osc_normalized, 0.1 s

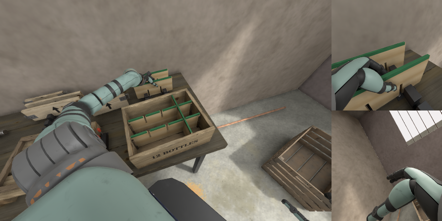R 344 -190 949, 71 70 -12, 70 -66 27, 81, tips 13 -10 103, 18 89 104, 3 90 105. L 530 535 862, 44 -43 -79, -63 -77 7, 0, tips 13 -28 106, 18 -40 100, 4 -41 97. Base. Head 40 46. Camera 114 54 1369, 44 45 -78, 64 -76 -8

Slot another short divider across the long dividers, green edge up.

[0.000, 0.000, 0.000, 0.000, 0.000, 0.000, -1.00, 0.000, 0.000, 0.000, 0.000, 0.000, 0.000, 0.000, 0.000, 0.000, 0.001, 0.002, 0.054, 0.000, 0.000, 0.000, 1.00, 0.000, 0.000, 0.000, 0.000, 0.000, 0.000, 0.000, 0.000, 0.000, 0.000, 0.000, 0.000, 0.000, 0.000]
